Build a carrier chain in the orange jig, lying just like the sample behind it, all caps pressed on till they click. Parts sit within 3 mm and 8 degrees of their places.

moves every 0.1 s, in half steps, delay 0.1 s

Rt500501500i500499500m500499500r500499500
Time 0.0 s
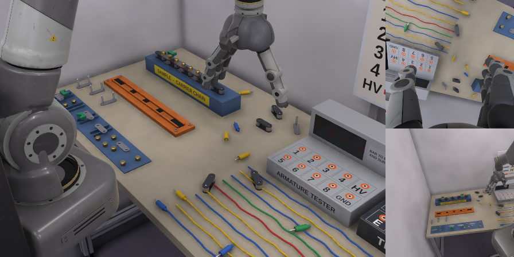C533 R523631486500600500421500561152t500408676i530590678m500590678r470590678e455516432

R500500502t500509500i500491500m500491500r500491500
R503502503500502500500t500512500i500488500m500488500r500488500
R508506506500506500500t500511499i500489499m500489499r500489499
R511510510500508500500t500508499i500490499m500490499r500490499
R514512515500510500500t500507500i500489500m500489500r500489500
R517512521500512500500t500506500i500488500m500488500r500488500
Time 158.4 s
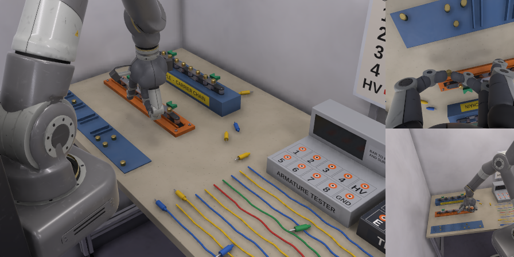C533 R465672534498600506476494597006t500483658i530605672m500512660r470598675e450531467

R522504589502554500500e483540556
R517512562502538500500
R510516533502520500500
R503512514502508500500
R500504502
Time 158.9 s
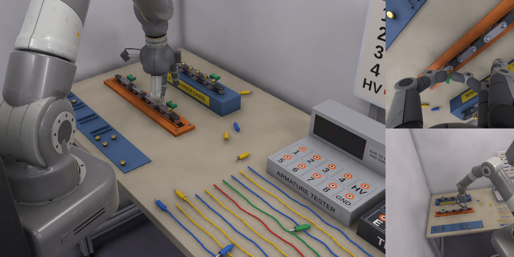C533 R469675552500600506513494599006t500483658i530605672m500512660r470598675e448539478

hold
hold
hold
hold
hold
R500504500t500512493i500504497m500481488r500500499
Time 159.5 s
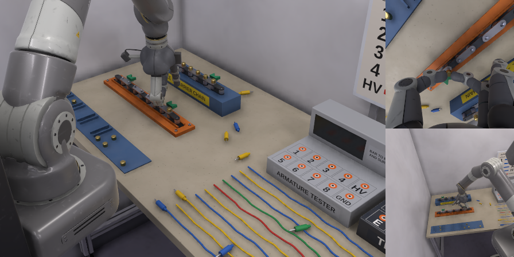C533 R469675552501600507513493599006t500483658i530605672m500512660r470598675e448539477

R500508500t500517490m500474482
R500510500t500517489m500473481r500499500
R500512500t500518489i500504497m500473481r500498501
R500514500i500504497m500473481r500497501
R500514500t500519488r500498501
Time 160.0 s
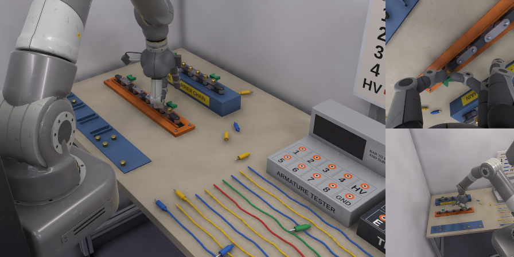C533 R469678552501600507513493599005t500483659i530603673m500511660r470596675e449541479

R500516500
R500518500
R500526500
R500530500
R500530500
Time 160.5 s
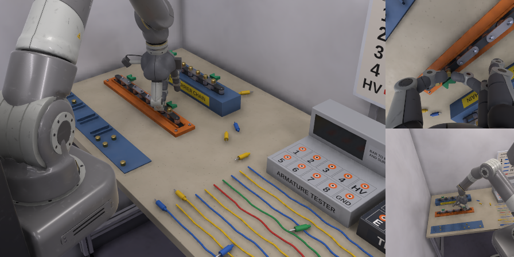C533 R469679552501600507513493599006t500483658i530602674m500513660r470595676e449541480

hold
hold
R500514500t500514493i500505497m500478487
R500502500t500505498i500502499m500492497
R500500500t500499500i500501500m500501500
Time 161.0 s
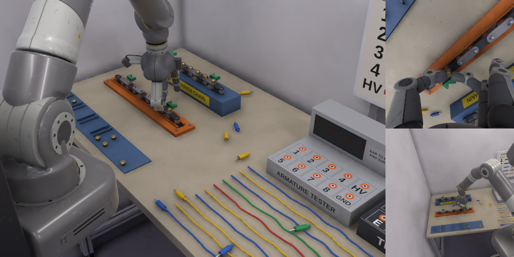C533 R469679552501600507513493599006t500483658i530603674m500512660r470595676e449541479

Rt500498500i500499501m500502500
Rt500496500m500504500
Rt500495500m500505500
Rt500495500i500509494m500506500r500514492
Rt500498500i500512492m500505500r500517491
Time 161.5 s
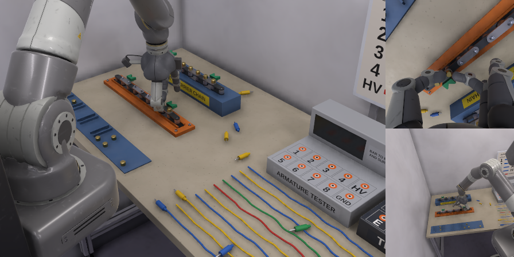C533 R469679552500600507513493599016t500478658i530602674m500517660r470598675e449541479

Rt500499500i500518487r500517490
Ri500513491r500514490
R500496500t500498500m500502500r500513490
R500484498i500505496
R496474491i500507494
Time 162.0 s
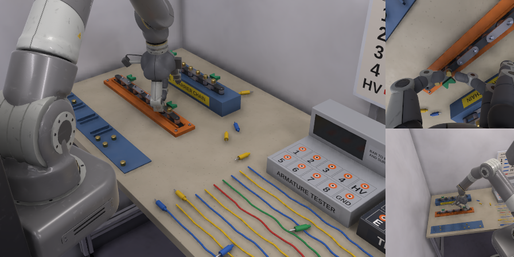C533 R469678552501600507513493599022t500477657i530618663m500521660r470622659e449540478

R487478462i500507494r500502498
R475488430
R464494404r500501499
R459498389
R455500383
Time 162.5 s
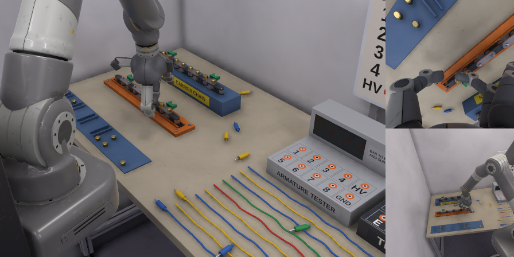C533 R462674532501600508513492599023t500476657i530624657m500522660r470625657e444529466

R457502383
R457502383
R457504383
R460518394
R467532413
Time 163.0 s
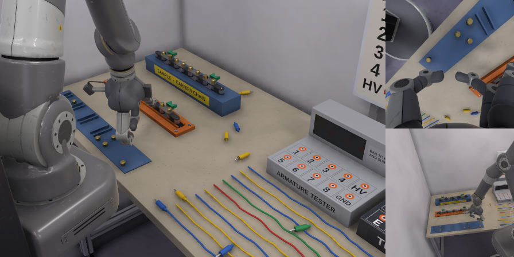C533 R450676500501600508513492599023t500476657i530625657m500522660r470625657e439519451

R481538447
R492536475
R498522492
hold
hold
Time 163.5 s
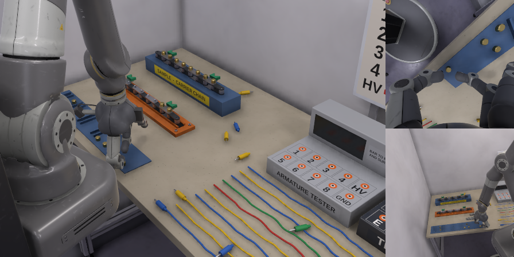C533 R447683493501600507513493599023t500476657i530625657m500522660r470625657e440521455

hold
hold
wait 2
R498506500t500505500m500495500
R497514503
R499518502m500495500
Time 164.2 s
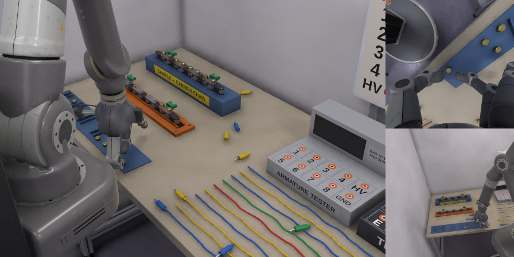C533 R447684493500600507513493599017t500479657i530625657m500519660r470625657e440522456

R500516500t500503500m500495500
R500512500t500503500m500495500
R500508500t500503500m500495500
Rt500504500m500495500
Rt500504500m500495500
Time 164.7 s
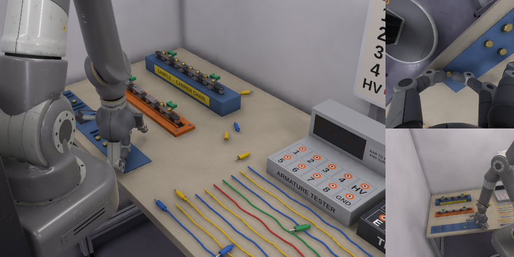C533 R447687493501600507513493599007t500482658i530625657m500512660r470625657e440524459

Rt500500499m500497498r500499501
Rt500502498i500498502m500495496r500495504
Ri500496504r500493506
Rt500504498i500495504m500494497r500493506
Rt500505498i500495504m500493497r500494505
